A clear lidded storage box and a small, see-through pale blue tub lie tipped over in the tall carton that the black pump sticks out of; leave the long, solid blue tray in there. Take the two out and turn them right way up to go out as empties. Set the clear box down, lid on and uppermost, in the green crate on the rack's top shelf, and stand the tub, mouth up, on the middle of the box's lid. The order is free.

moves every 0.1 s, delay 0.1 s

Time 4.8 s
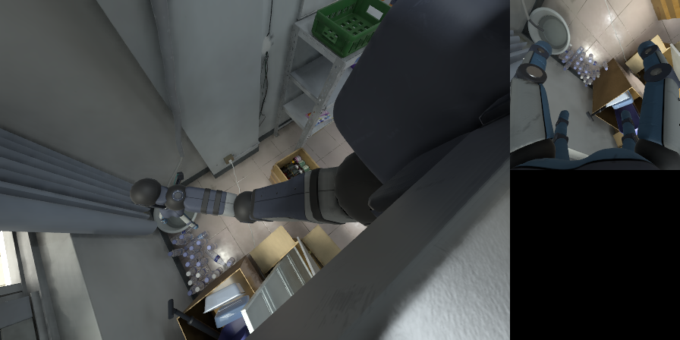C570 R432670275500600500558500418150t500414647i586500647m500586647r414500647e495627268 E374569

hold
E506490
E521466
E538437
E549419
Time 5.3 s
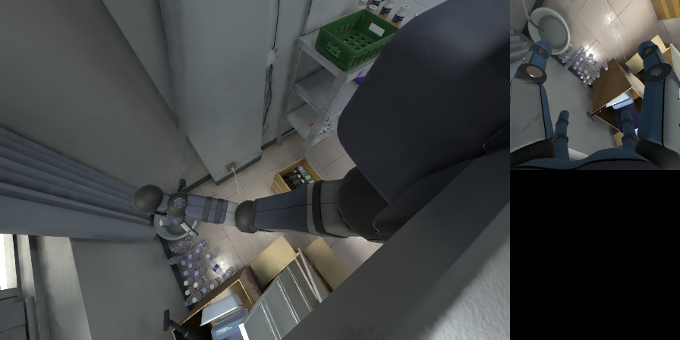C565 R434671277500600500554500416150t500414647i586500647m500586647r414500647e497628267 E377564

E547423
E533447
hold
hold
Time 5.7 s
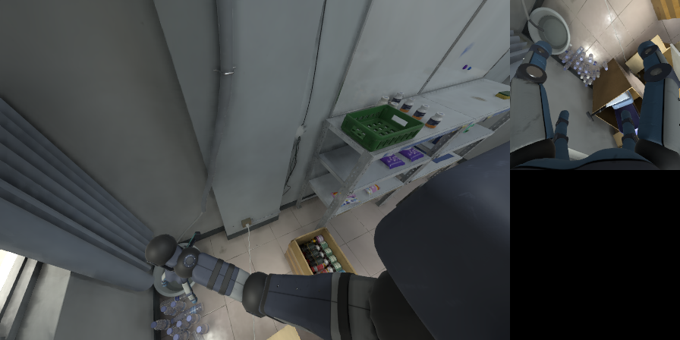C548 R443677284500600500538500407150t500414647i586500647m500586647r414500647e503634263 E388547

hold
hold
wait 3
E508501
E525504
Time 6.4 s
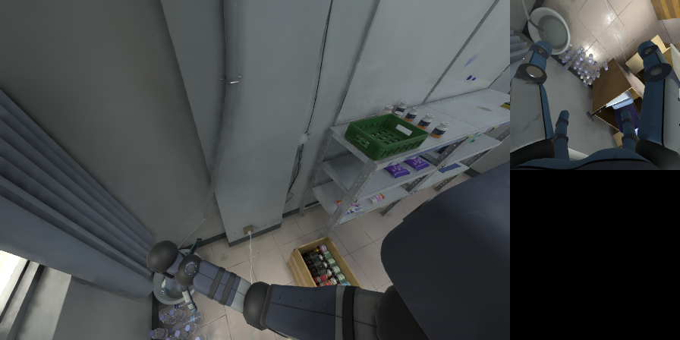C547 R443677285500600500536500407150t500414647i586500647m500586647r414500647e503634263 E388546

E549507
E573510
E597513
E619516
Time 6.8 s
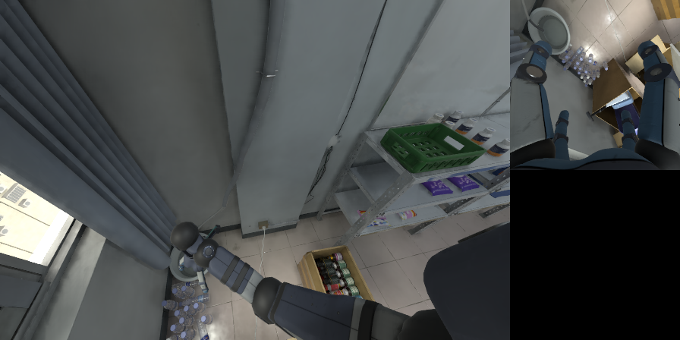C548 R454677294500600500519500402150t500414647i586500647m500586647r414500647e509634262 E398547

E638519
E654521
E666523
E673524
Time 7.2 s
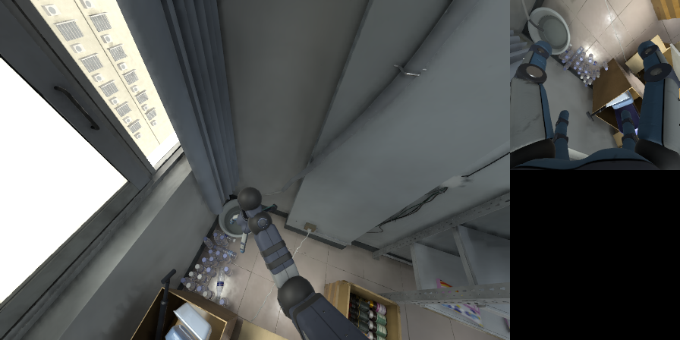C553 R504675309500600500455500411150t500414647i586500647m500586647r414500647e527632250 E437552

E677525
E676524
E671523
E662522
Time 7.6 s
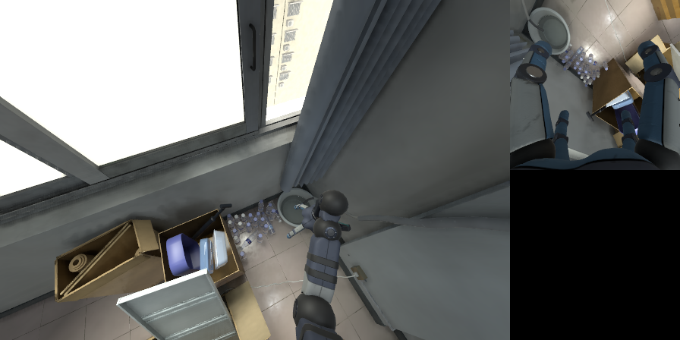C559 R558673285500600500405500468150t500414647i586500647m500586647r414500647e534630226 E481559

E648521
E631518
E611515
E588512
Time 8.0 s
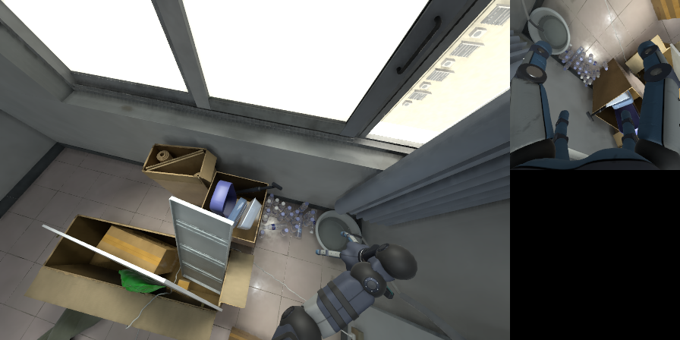C564 R578672245500600500403500526150t500414647i586500647m500586647r414500647e525629210 E514563

E563509
E537505
hold
hold
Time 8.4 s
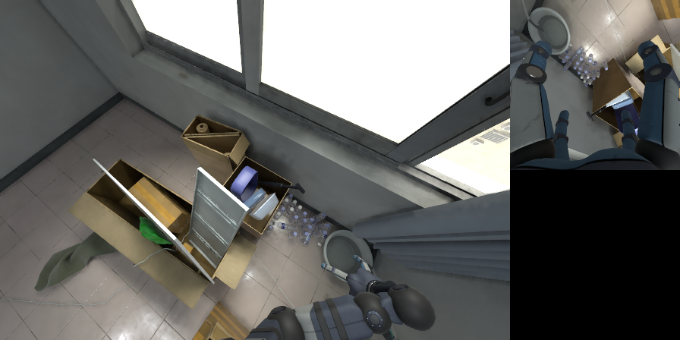C567 R578671220500600500417500555150t500414647i586500647m500586647r414500647e517628204 E533566

hold
hold
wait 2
R513499515502499493500t500501500i499500500m500499500r501500500
R525499530504498485500t500505500i495500500m500495500r505500500
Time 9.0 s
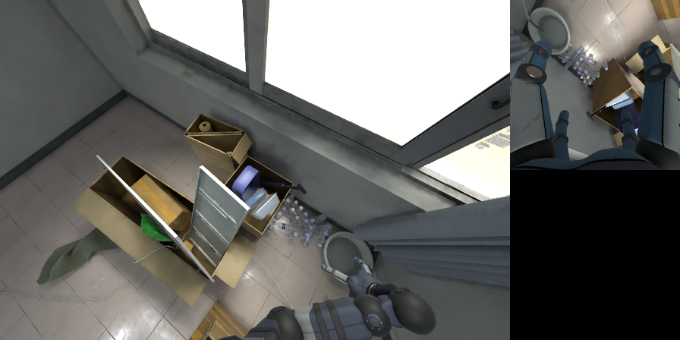C567 R578671219500600500418500557150t500414647i586500647m500586647r414500647e516628203 E534566

R528497536506497483500t500508500i492500500m500492500r508500500
R527495535507497483500t500510500i490500500m500490500r510500500
R526492537507497483500t500503501i495500501m500495501r505500501
R524490538508497483500t500513502i479500503m500479503r521500503
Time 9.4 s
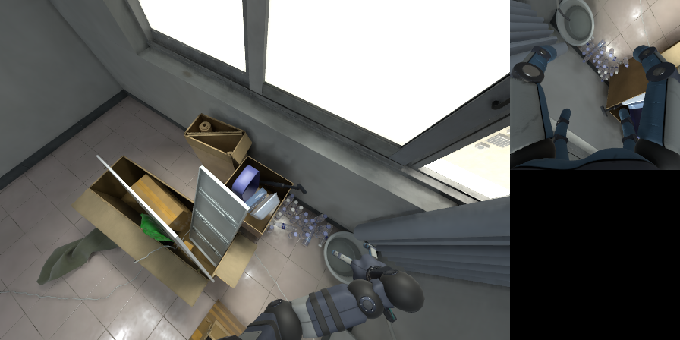C567 R589670231520598507417513555142t500421647i579500647m500579647r421500647e515627207 E534566

R522487538509498483500t500498499i499500499m500499499r501500499
R521485537509498483500t500500498i501500498m500501498r499500498
R519482537509497483500t500499499i500500499m500500499r500500499
R515481538511499485500t500515502i479500501m500479501r521500501
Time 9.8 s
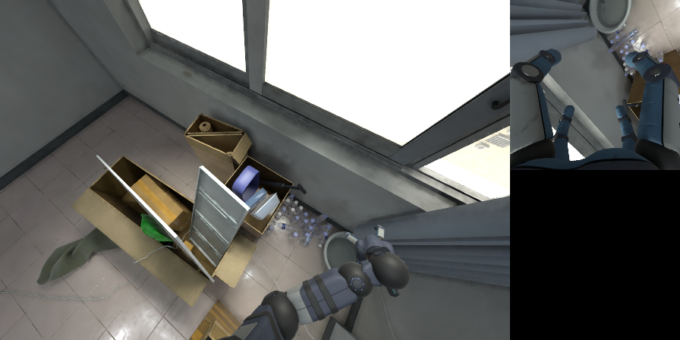C567 R601664250545587520421529554128t500426647i570500648m500570648r430500648e514627211 E534566

R506485540517508492500t500501500i503500500m500503500r497500500
R496490540523517500500i508500499m500508499r492500499
R486498537524520508500
R478504535522520514500
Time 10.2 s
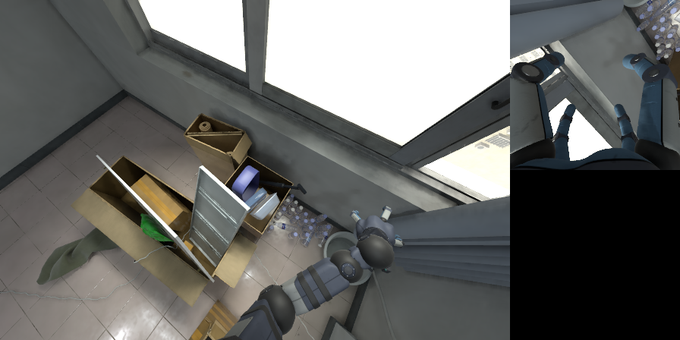C567 R605657267559574533432523570122t500430647i567500648m500567648r432500648e512628215 E534566

R472506535519517516500t500499500
R468507538517513516500
R466508537516513516500
R464507535515513518500
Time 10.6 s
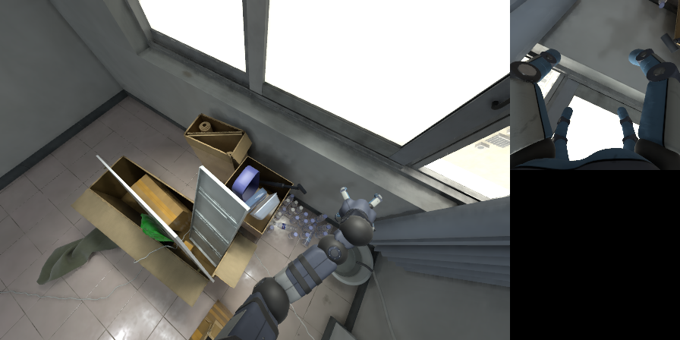C567 R593659284551576540452486587130t500427647i573500647m500573647r427500647e509628219 E534566

R461508533514514520500
R461509530514516521500
R458511528513518522500
R457512525512520524500
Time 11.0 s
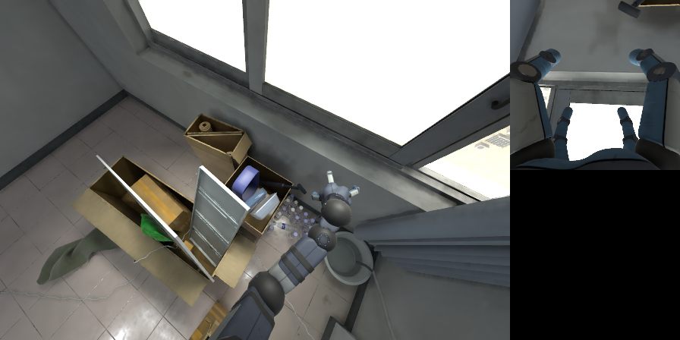C567 R578662297541578546477460589130t500427647i573500647m500573647r427500647e506628222 E534566

R456512522510522525500
R456512518509524526500
R457512513508526527500
R461513508506527526500
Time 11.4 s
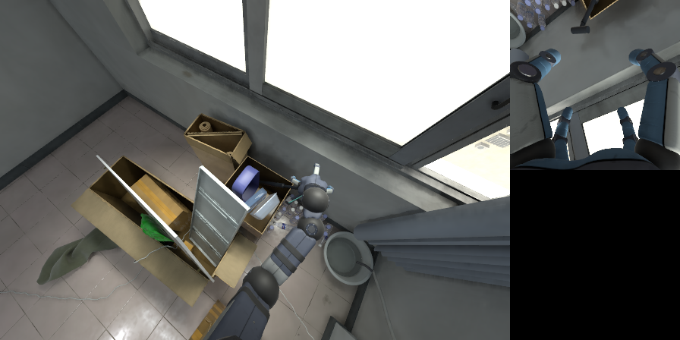C567 R556668308526583549529444578130t500427647i573500647m500573647r427500647e503628225 E534566

R464513504504527525500
R466513500502528525500
R471512497501529524500
R474511494500530523500
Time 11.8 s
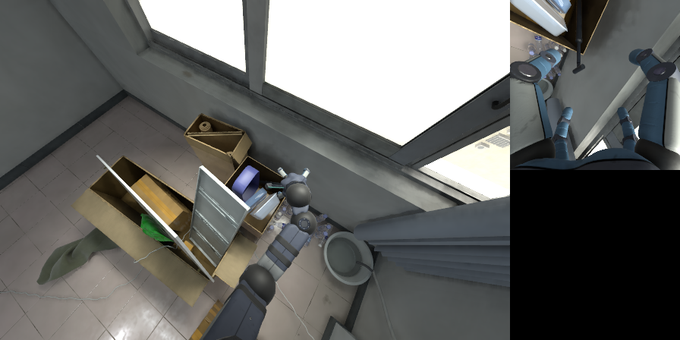C567 R539673310514587547576460551130t500427647i573500647m500573647r427500647e501628227 E534566

R477511491498531522500
R481510490498529519500
R489506494499518512500
R496503497499506505500
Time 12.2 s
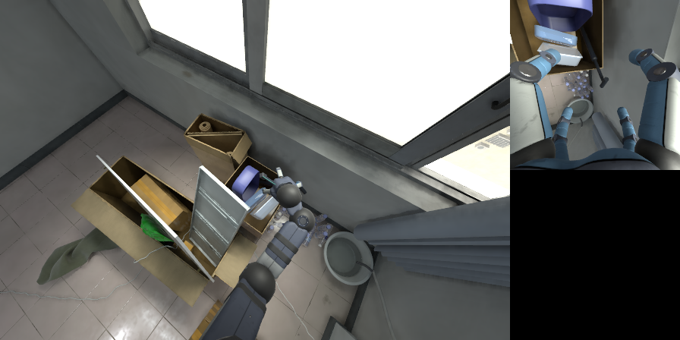C567 R528678307506591541599489510130t500427647i573500647m500573647r427500647e501628227 E534566

hold
hold
hold
R501503500
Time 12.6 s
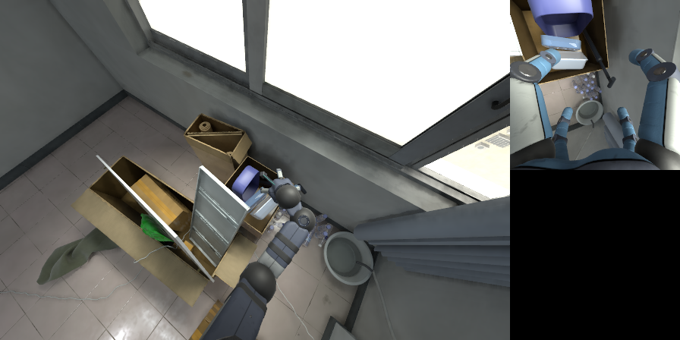C567 R527679306505591540600493504130t500427647i573500647m500573647r427500647e502627228 E534566

R500507500e500507500
R499512500e500514501
R500517501e500518501
R501521501e499521499
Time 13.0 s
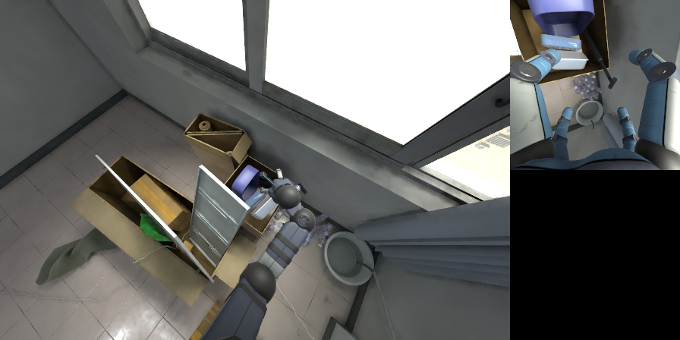C567 R527679306505591540600493505130t500427647i573500647m500573647r427500647e501627228 E534566

R500525500e497523497
R500524499e497523497
R500521500e498521499
R501519501e499520500
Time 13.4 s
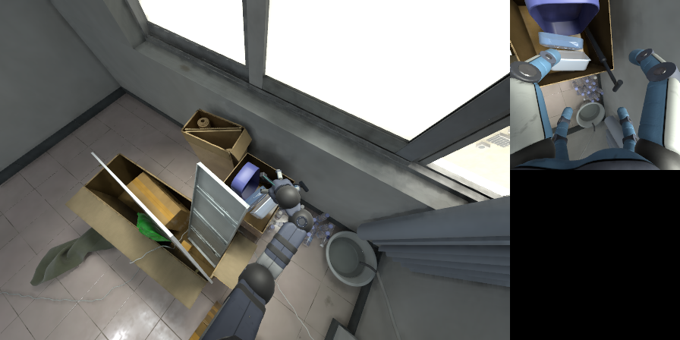C567 R527681306504591540600493505130t500427647i573500647m500573647r427500647e501628227 E534566

R500518500e500520500
R500519500e500520500
R500520500e499521499
R500520500e499520500
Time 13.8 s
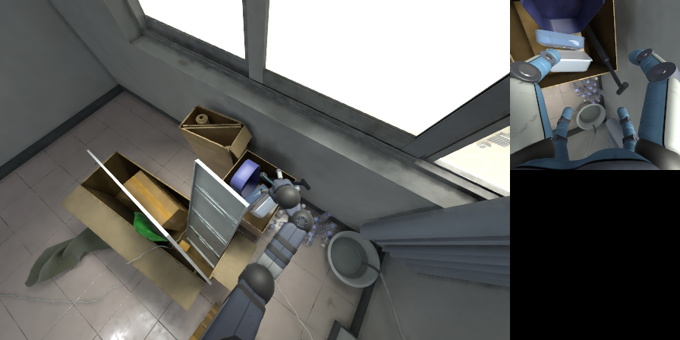C567 R527680306505591540600493504130t500427647i573500647m500573647r427500647e501628227 E534566

R500519500e500519500
R500518500e500519500
R500519500e500520500
R500519500e500520500
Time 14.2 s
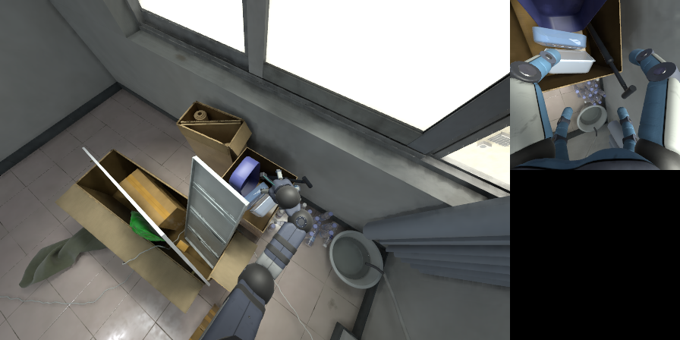C567 R527681306504591540600493505130t500427647i573500647m500573647r427500647e500629227 E534566

R500519500e500520500
R500519500e500520500
R500520500e500520500
R500520500e500520500
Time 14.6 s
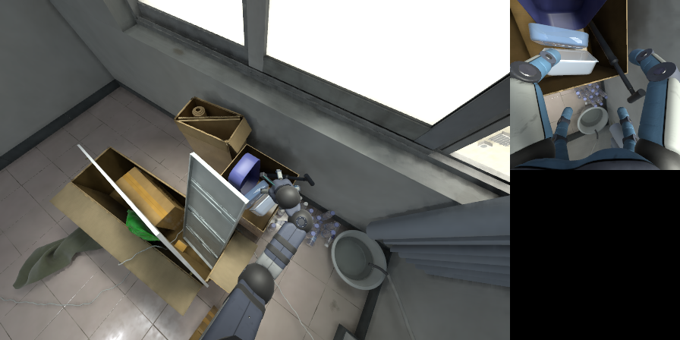C567 R527681306505591540600493505130t500427647i573500647m500573647r427500647e500628227 E534566

R500520500e500520500
R500520500e500520500
R500519500e500520500
R500518500e500519501
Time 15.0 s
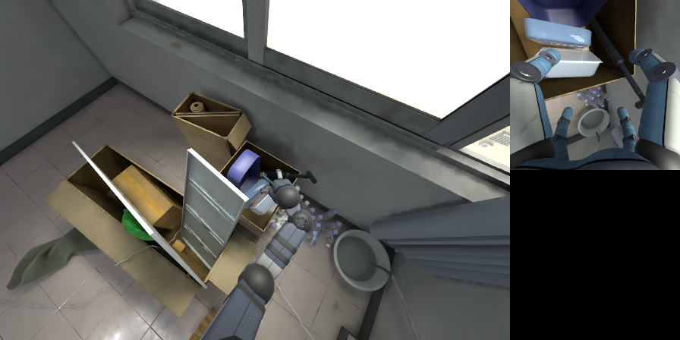C567 R527681306505591540600493504130t500427647i573500647m500573647r427500647e500628227 E534566

R500515500e502518502
R500511500e504514503
Re503507502
hold
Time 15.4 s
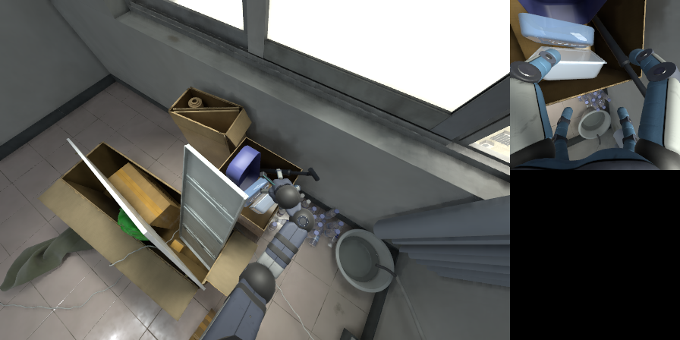C567 R527679306505591541600493504130t500427647i573500647m500573647r427500647e501628228 E534566

R500501500
hold
hold
R499502500
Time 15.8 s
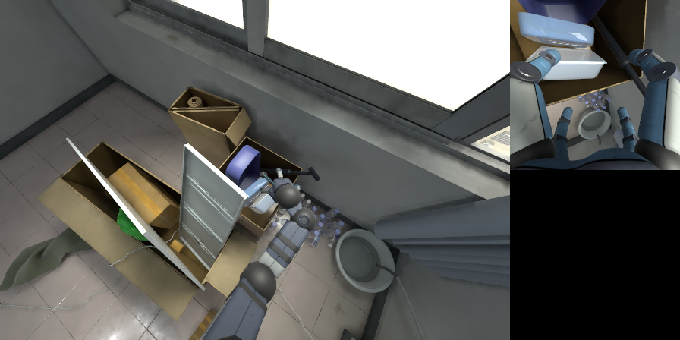C567 R527679306505591540600493504130t500427647i573500647m500573647r427500647e502627228 E534566

R493510499500501498500
R486518497500502495500
R481521495499502495500
R482521493499501495500
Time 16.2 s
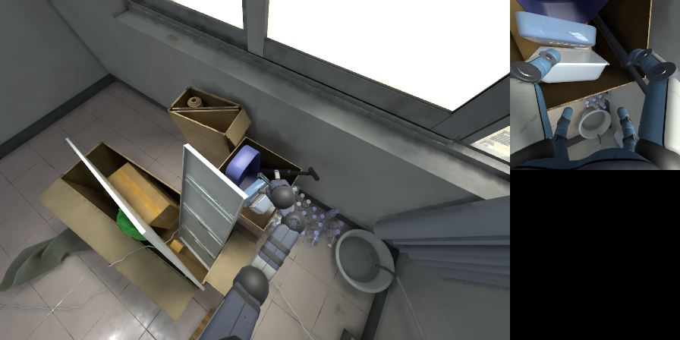C567 R524683306508591540599490503130t500427647i573500647m500573647r427500647e495631224 E534566

R484520493500501494500
R482521490500502494500
R481524489500502493500
R482526488501502492500
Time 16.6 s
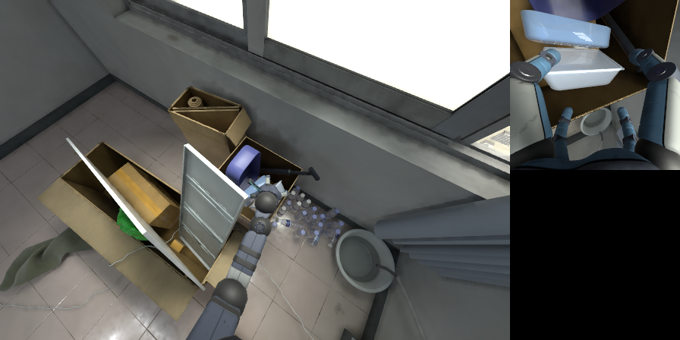C567 R516692303515591539599484502130t500427647i573500647m500573647r427500647e482637217 E534566

R485526488502502491500
R490525489502502492500
R495522492502501494500
R498521495
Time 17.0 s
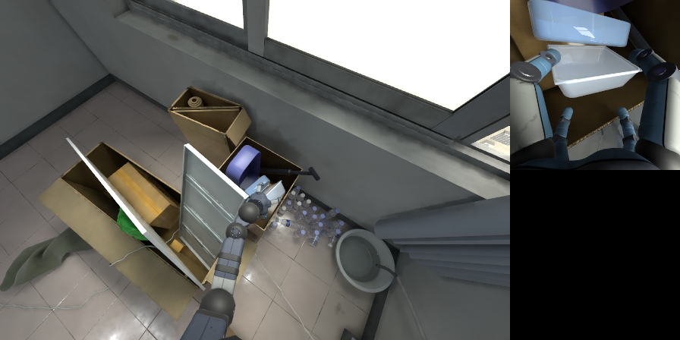C567 R510703298526588540596472498130t500427647i573500647m500573647r427500647e475639211 E534566

R499520497
R500519498
R501517499
R502514500
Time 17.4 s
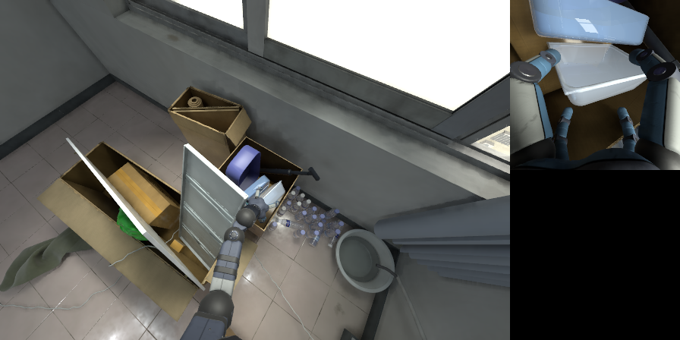C567 R510712297528587541595470498130t500427647i573500647m500573647r427500647e475639210 E534566

R501511501
R501510501
R501510501
R502509503
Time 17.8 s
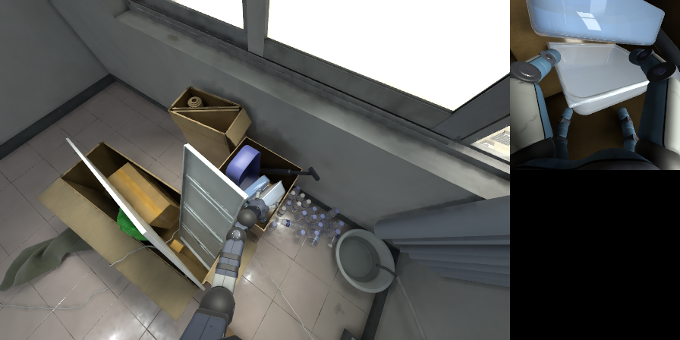C567 R510718297528587541595470498130t500427647i573500647m500573647r427500647e475639212 E534566

R502509503
R501508502
R500504500
hold
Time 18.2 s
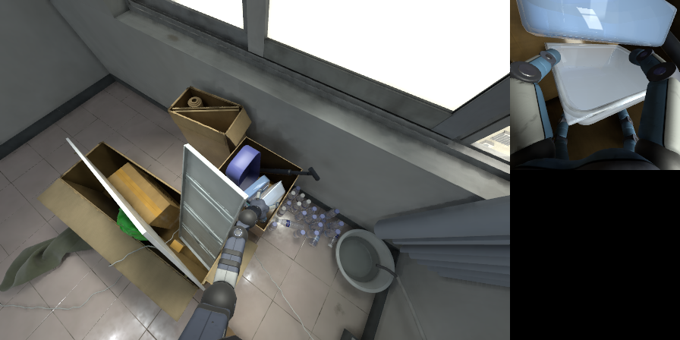C567 R511722298528587541595470498130t500427647i573500647m500573647r427500647e476638215 E534566

hold
R503501504500500501500t500504500i498500500m500498500r502500500
R506502508499500502500t500508500i495500500m500495500r505500500
R507502510499500502500t500510500i492500500m500492500r508500500
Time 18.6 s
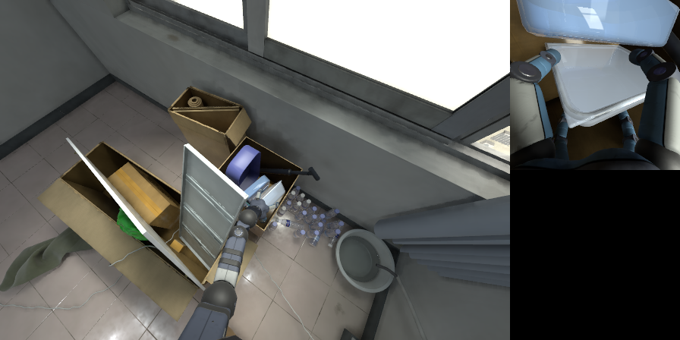C567 R511722298528587541596470498129t500427647i573500647m500573647r427500647e477638216 E534566

R506502510499500502500t500510500i490500500m500490500r510500500
R505501508499500502500t500502500i489500500m500502500r511500500
R505500508499499502500t500492500i489500500m500504500r511500500
R504501505i489500500r511500500
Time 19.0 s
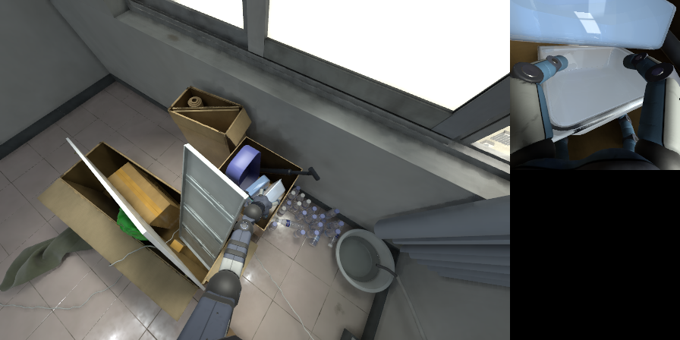C567 R514723302525588540596473498111t500438647i562500647m500565647r438500647e480635222 E534566

R502501502500500501500i489500500r500500499
R501500501500500501500i488500500r496500500
Ri488500500r495500500
Ri488500500
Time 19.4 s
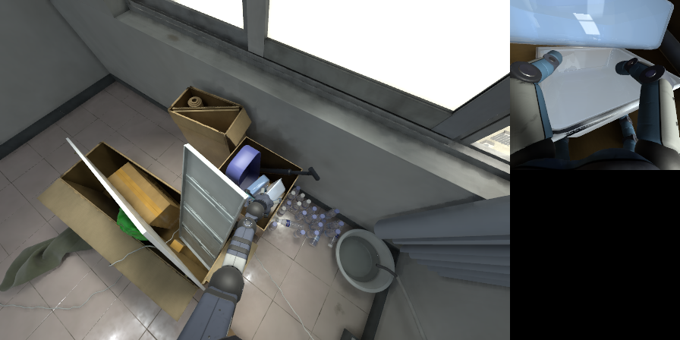C567 R515723304523589539597475499125t500429647i549500647m500570647r443500646e481634225 E534566

Rt500510500i495500499m500495501r507500500
Rt500519500i485500496m500482501r520500498
R500501499t500526498i475500491m500470499r531500495
Rt500521498i472501490m501470498r529500494
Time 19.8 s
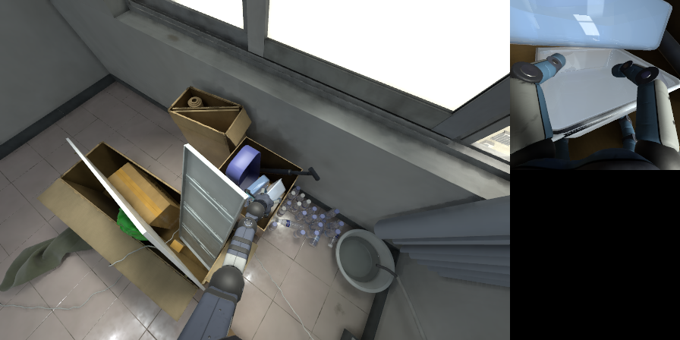C567 R515723304523589539597475499111t500438647i544499647m499565648r446500646e481634225 E534566

Ri472502490m503476498
Ri472503491m506481499r524496496
Ri472504491m507483499
Rm508483498r523494495
Rr523493495
hold
Ri472505491m509482499r523492495
R500499500
R500494500i472506491m510483498r523491495
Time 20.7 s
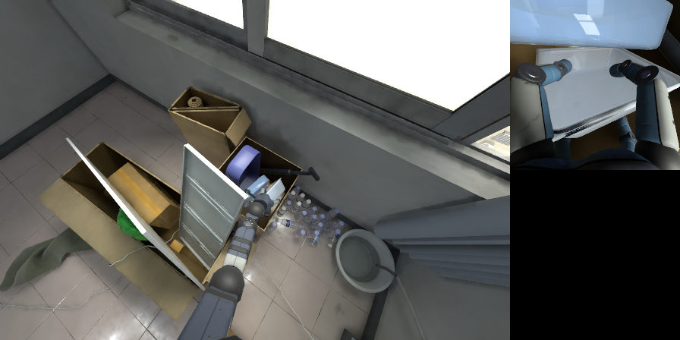C567 R515724304523589539597476499095t500445647i543497646m496556648r452503646e481634225 E534566

R500488500
R501479501m511483498r523489495
R502472501t500510499i476512492m510482498r524488494
R503467502i479517493m510481498r525486494
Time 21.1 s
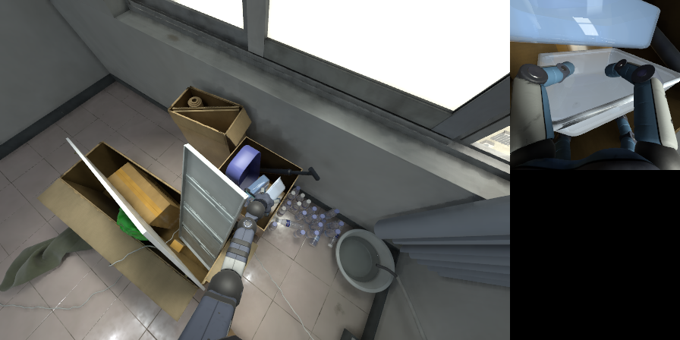C567 R515718304523589539597475499090t500450646i538491645m497555648r450504646e480635222 E534566

R504464502i479519493r525485494
R504462502501500501500
R503465501i480521493m510481497r525483493
R502479501
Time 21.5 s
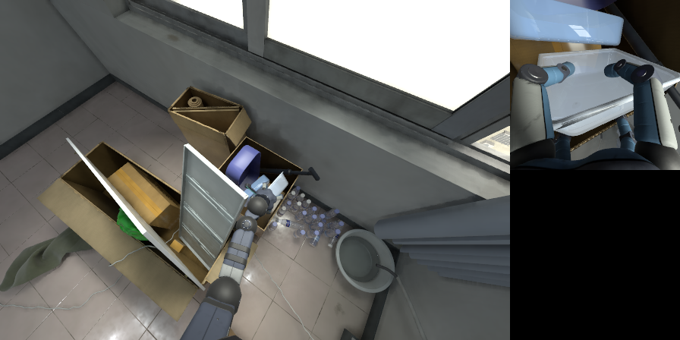C567 R517703304522589540597476499090t500450646i538492645m497555648r450504647e479637218 E534566

Ri480523492m511481497r525482493
R501499501
hold
hold
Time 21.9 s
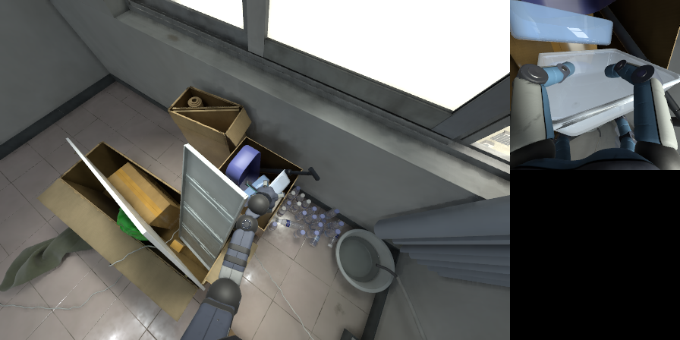C567 R517697304522589540597476499090t500450646i538493645m496555648r450503647e479637217 E534566

hold
R500499500
R500497500m513481497
R500493500e500494499
R500489500e500488499
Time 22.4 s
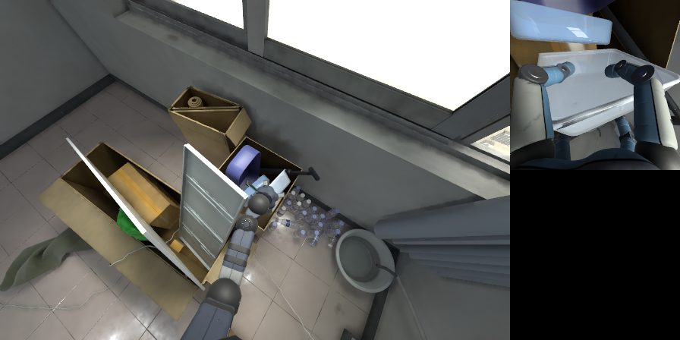C567 R517697304522589540597476499090t500450646i538493645m496556648r450503647e479637217 E534566

R500486500e500485499
R500484500e500483500
R500481500e500481500
R500477501e500480500
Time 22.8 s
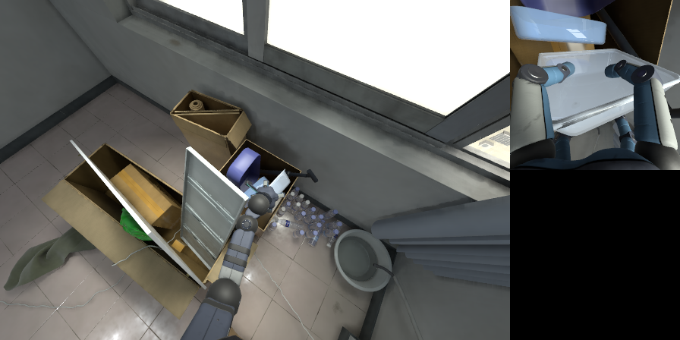C567 R517697304522589540597476499090t500450646i538493645m496556648r450503647e479638217 E534566

R500474500t499508499m514481497e500480500
R500476500e500480499
R500479500e500480499
R500480500e500480500
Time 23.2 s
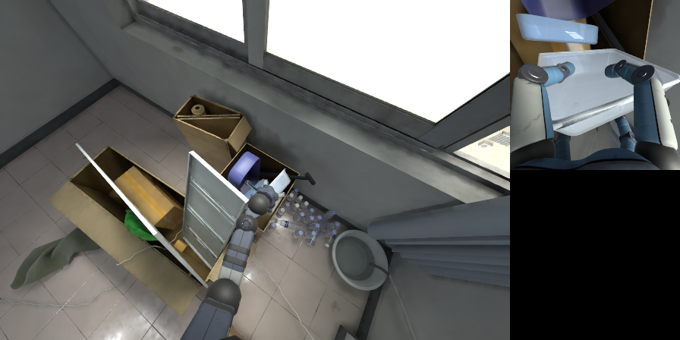C567 R517696304522589540597476499090t500450646i538493645m496556648r450503647e479638217 E534566

R500480500e500480500
R500480500e500480500
R500479500t499508499m515481497e500480500
R500480500e500480500
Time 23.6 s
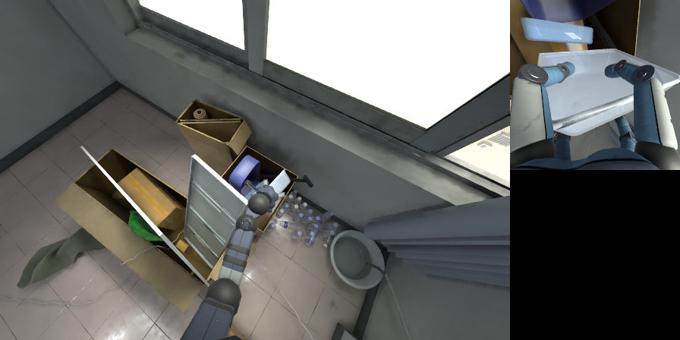C567 R517696304522589540597476499090t500450646i538493645m496556648r450503647e479637217 E534566

R500480501e500480500
R500480500e500480500
R500478500e500480499
R500479500e500480499
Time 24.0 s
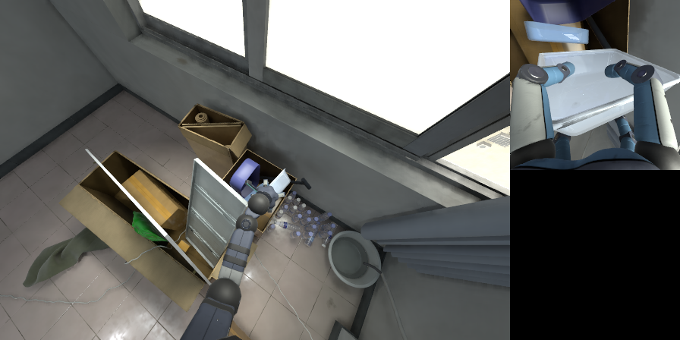C567 R517695304522589540597476499090t500450646i538493645m496556648r450503647e479638217 E534566

R500481500t499508499m516481497e500480500
R500481500t499508499e500480499
R500479500t499508499e500480499
R500479500t499508499e500480500
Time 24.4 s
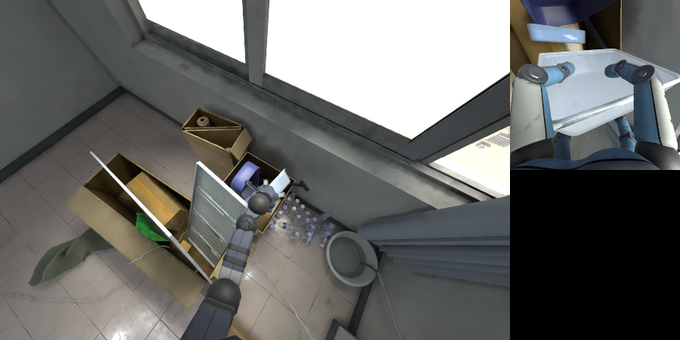C567 R517696304522589540597476499090t500450646i538493645m497556648r450503647e479638217 E534566

R500480500t499508499m516481496e500480500
R500480500t498508499e500480500
R500478500t498508499m517481496e500480500
R500479501t498508499e500480500
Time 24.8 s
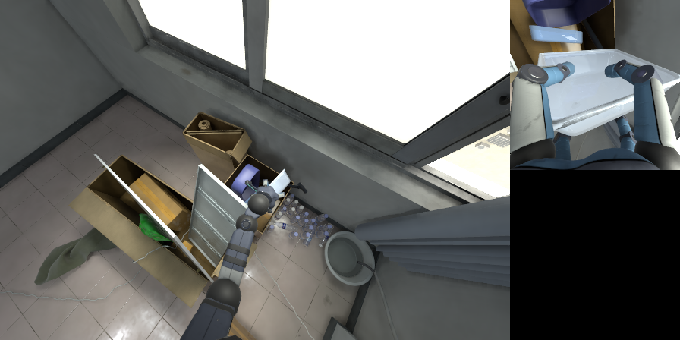C567 R517696304522589540597476499090t500450646i538493645m497556648r450503647e479638217 E534566

R500481501t498508499e500480500
R500480500t498508499e500480499
R500478500t498508499e500480499
R500480500t498508499e500480499
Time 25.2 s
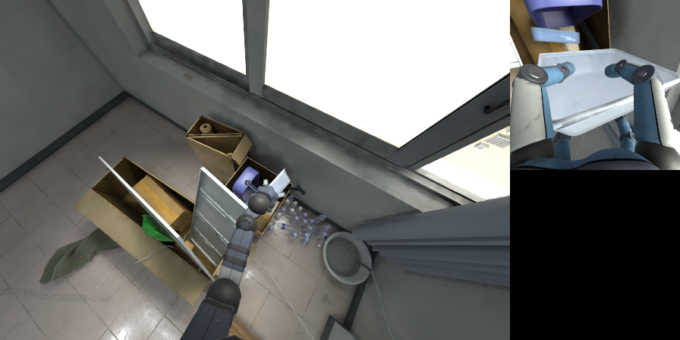C567 R517695304522589540597476499090t500450646i538493645m497556648r450503647e479638218 E534566

R500480500t498508499e500480499
R500480500t498508499e500480499
R500480500t498508499e500480499
R500479500t498508499e500480499
